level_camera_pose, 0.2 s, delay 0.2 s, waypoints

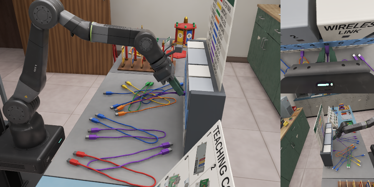R 150 449 839, 59 81 -9, -15 0 -99, 13. Base. Camera 591, 0 48 88, 100 0 0
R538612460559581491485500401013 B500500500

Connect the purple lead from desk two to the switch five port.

R538613460559580491485500401000
